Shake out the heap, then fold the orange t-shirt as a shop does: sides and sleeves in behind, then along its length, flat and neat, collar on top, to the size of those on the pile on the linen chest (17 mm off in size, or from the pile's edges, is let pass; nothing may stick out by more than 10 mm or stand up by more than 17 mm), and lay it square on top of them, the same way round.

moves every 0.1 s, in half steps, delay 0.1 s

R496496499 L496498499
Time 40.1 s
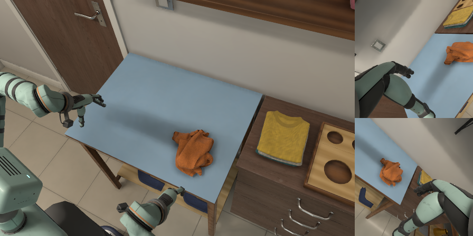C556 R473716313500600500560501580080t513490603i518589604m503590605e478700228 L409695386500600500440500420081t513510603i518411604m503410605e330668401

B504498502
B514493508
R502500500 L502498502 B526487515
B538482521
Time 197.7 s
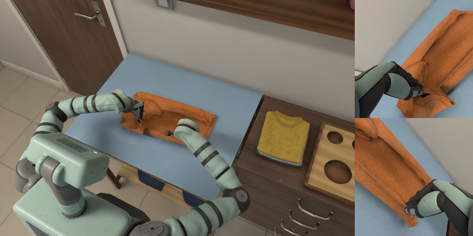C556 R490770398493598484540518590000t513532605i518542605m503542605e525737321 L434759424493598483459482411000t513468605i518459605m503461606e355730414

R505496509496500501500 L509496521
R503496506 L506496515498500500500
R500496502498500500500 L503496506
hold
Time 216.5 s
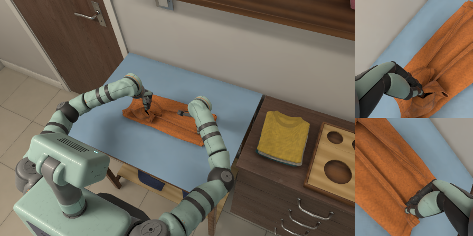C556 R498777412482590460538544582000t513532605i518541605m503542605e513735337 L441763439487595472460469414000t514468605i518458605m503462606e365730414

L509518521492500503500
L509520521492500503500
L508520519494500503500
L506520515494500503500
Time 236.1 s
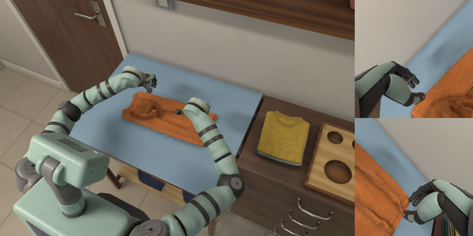C556 R502757418498600496542504591020t513523604i518555605m504556605e521731330 L446756460499600500459499409020t513477604i518445605m503444605e368729413

R491498493 L491496493 B504497500
R491500493 L491498493 B505496500
R489498490 L489498490 B506496500
R483496488 L483496488 B508495500
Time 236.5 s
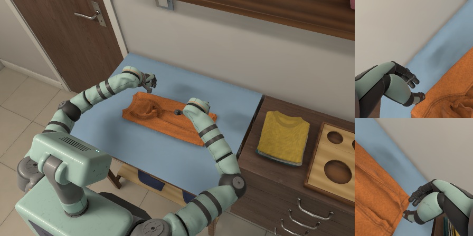C556 R503757418498600496542504591020t513523604i518555605m504556605e523731331 L446756460499600500459499409020t513477604i518445605m503444605e367730415

R480496487 L478498487 B510494500
R480498485 L478498487 B510494500
R478498485 L480498485 B511493500
R474496482 L476496483 B512492501
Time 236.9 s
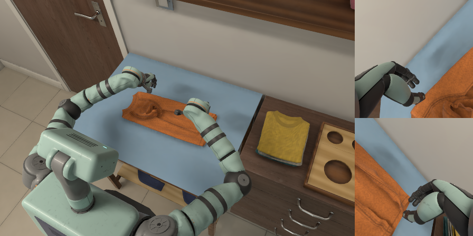C556 R503757418498600497542504591020t513523604i518555605m504556605e528731334 L446756460500600500459500409020t513477604i518445605m503444605e367731418

R474496482 L474496482 B513492501
R474498482 L472496482 B513492500
R472496482 L472496482 B513492500
R472496482 L472496482500500500500 B513492500
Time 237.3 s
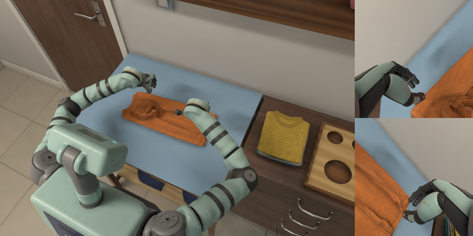C556 R503757418498600497542504591020t513523604i518555605m504556605e534731337 L446756460500600500459500409020t513477604i518445605m503444605e365731421

R472496482 L472496482 B514491500
R472496482 L474498480 B513491500
R474498482 L476498483 B512492501
R474496482 L476496483 B512493500
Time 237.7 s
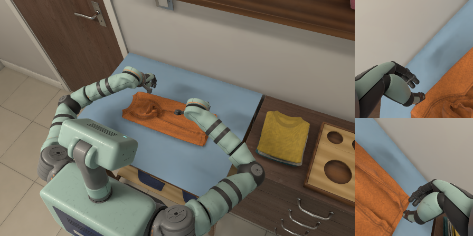C556 R503757418498600496542504591020t513523604i518555605m504556605e538731340 L446756460500600500459500409020t513477604i518445605m503444605e365731423

R476494485 L476494485 B512493500
R480496487 L478498487 B511493500
R482498485 L482498487 B509494500
R484498486 L485496488 B508495500
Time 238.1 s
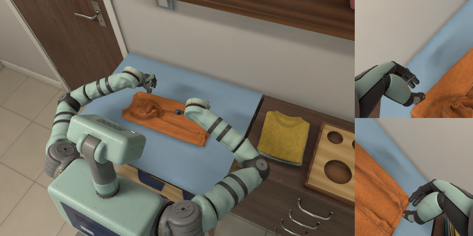C556 R503757418498600496542504591020t513523604i518555605m504556605e544730345 L446756460500600500459500409020t513477604i518445605m503444605e365731425

R485496488 L485494488 B507496501
R489496492 L489496490 B505497501
R491496495 L491498495 B503497500
B502498500
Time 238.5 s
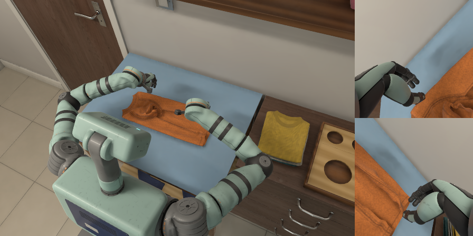C556 R503757418498600496541504591020t513523604i518555605m504556605e546730347 L446756460500600500459500409020t513477604i518445605m503444605e364730426

R499496496 L499496496
hold
hold
R492496501500498500500t500503500i500497500m500497500 L495496495500502500500t500497500i500503500m500503500
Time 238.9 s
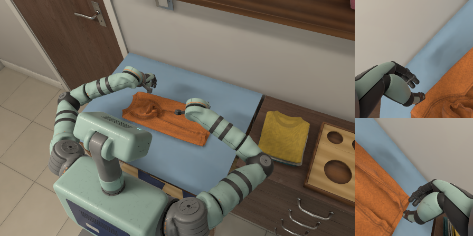C556 R503757418498600496541504591020t513523604i518555605m504556605e546729347 L446756460500600500459500409020t513477604i518445605m503444605e364730426

R486496502500496500500t500504500i500495500m500496500 L491496493502504498500t500495500i500504500m500505500
R479496503502494500500t500502500i500498500m500498500 L485496492502506498500t500497500i500502500m500502500
R475494507502494500500t501508498i500495498m500498499 L483498492502508498500t501491498i500505498m500502499
R473494508500492500500t500501500i500499500m500498500 L479498491504508499500t500499500i500501500m500501500
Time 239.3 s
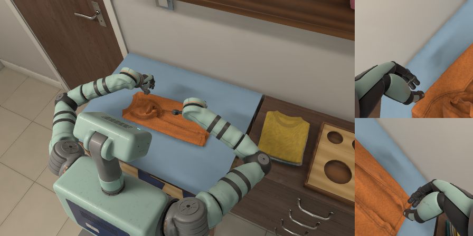C556 R499757419498600497538504592014t513526604i518552605m504553605e545730349 L443756459500600501456501410013t513473604i518448605m504448605e362730425

R468494510500490500500t500506498i500496499 L477498489504510497500t500494498i500504499m500502499
R462494511502490500500t501512496i499491498m500496499 L476496487504512497500t501488496i500508498m500505499
R458494513502488500500t500499501i500501501m500500501 L474498484504512497500t500502501i500499501m500500501
R458494513502488498500t500500501i500500501m500499500 L474500484504512497500t500500501i499500500m500500501
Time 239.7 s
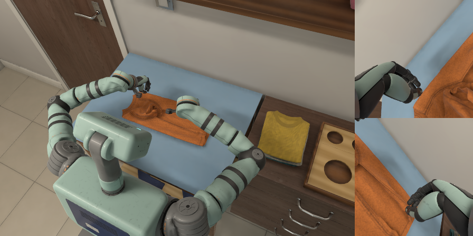C556 R490756422499600497530503595000t513535602i517546604m504550605e540730354 L437756457503600505448506415000t514464602i518454604m504451604e352731421

R456496512502488498500t499493502i501505501m500501500 L474500484504514497500t499508502i500495501m500498501
R456496512502488500500m500501500 L474500484503514496500
R458496515502486500500 L476500485504514497500
R458496515502486500500 L478500485504514497500
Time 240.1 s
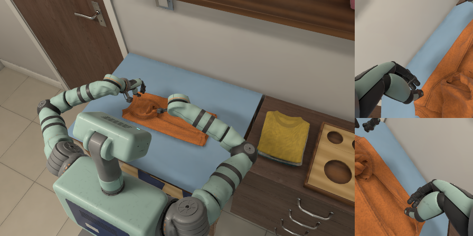C556 R481756426500600498521502598009t513529604i518550605m504551605e533730359 L432757454507599508439510421010t513472604i518449605m503449605e343730416

R458496513502488500500 L480500485504512497500
R458496513502488500500 L480500483504512497500
R458496513502488500500 L482502481504514497500
R458496513502488500500 L484502482504514497500
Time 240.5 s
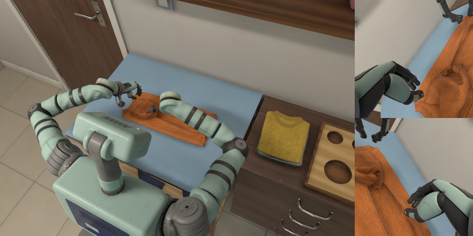C556 R471756430500600499511501599010t512528604i518551605m504551605e527730364 L427758451511599510432515428011t513472604i518449605m503449605e335729411

R458498513504486501500 L484500482504512497500
R456498512504486501500 L487502480502512498500
R456498514502486500500 L487504480502512498500
R453498516502484500500 L487506480502512498500
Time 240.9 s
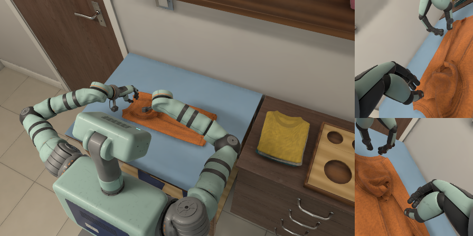C556 R462756433501600500502500600010t512528604i518551605m504551605e522731367 L425759447513598512426518435011t513472604i518449605m503449605e331728408

R450500515504484503500 L489508480500512500500
R450502515504484503500 L489510480500512500500
R451504516504484501500 L489512478500512498500
R454504514504484501500 L489516478500512498500
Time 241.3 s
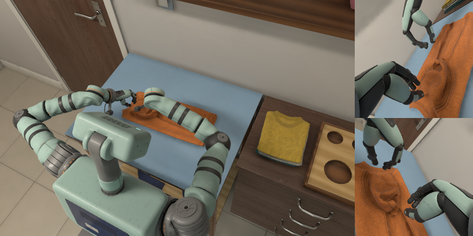C556 R451757437500600502490498599010t512528604i518551605m504551605e514731370 L422762444515598511421519442011t513472604i518449605m503449605e327726404

R454504514504484501500 L490516481502512498500
R458506513504484501500 L492518483502512498500e494514487
R464508511504484501500 L494520485500512500500e493516489
R473510508504486503500 L495522489500512500500
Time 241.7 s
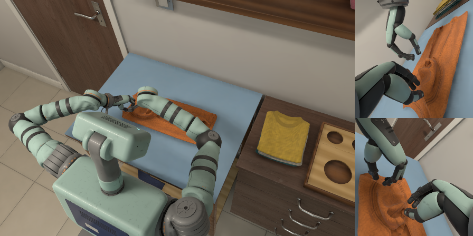C556 R441759441500600504478496597010t512528604i518551605m504551605e506732372 L420766440518598510416520450011t513472604i518449605m503449605e323726400

R479510505502488502500 L497522492500510498500
R486512502502492500500 L499526492
R492514503 L499526494
R494518501 L501526494
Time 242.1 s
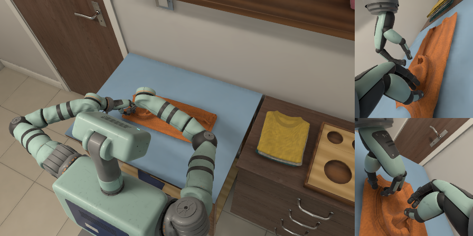C556 R437763443499600505470495595010t512528604i518551605m504551605e502733373 L419772439519598509413521455011t513472604i518449605m503449605e322730398

R496516499 L501524496
R498514498 L501522496
R498510498 L501516496
R500504498 L501506496
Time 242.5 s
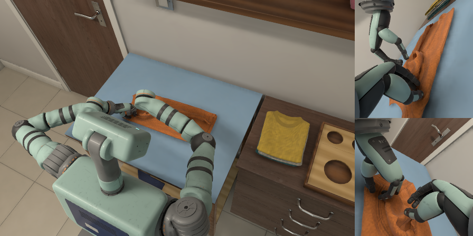C556 R436767443499600505470495595010t512528604i518551605m504551605e501735372 L419778438519598509413521454011t513472604i518449605m503449605e323734396

L501500496
Lt501498500i500501500m500501500
Lt501494499i500503499m500503499
Lt501492498i500505499
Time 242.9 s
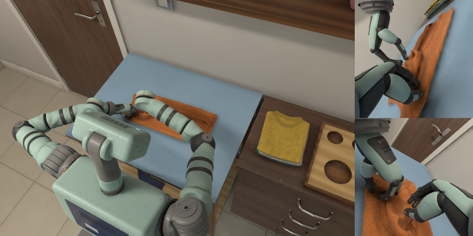C556 R436767443499600505470495595010t512528604i518551605m504551605e501736372 L419779438519598509413521455008t512470604i518449605m504449605e323735396

Lm500503499
Lt500498500i500502500
R503496496 Lt500502501i500499500
Lt500503501
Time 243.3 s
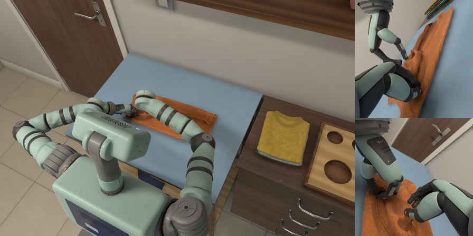C556 R436767444499600505470495595010t512528604i518551605m504551605e501736372 L419779438519598509413521454000t513465603i518453604m504453604e323735396

Lt500503501m500500501
Lt500503501i500499501
hold
R501500496 Lt500503501
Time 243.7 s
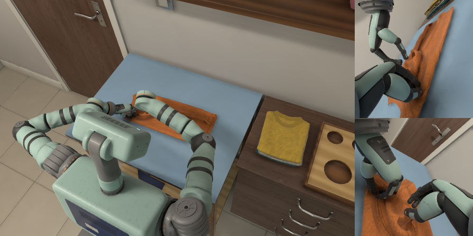C556 R436767443499600505470495595010t512528604i518551605m504551605e501736372 L419779438519598509413521454002t513467603i518451605m503453605e323735396

R499504494 L502498498
R499508494
R497512494
R497516494 L500500498502502500500
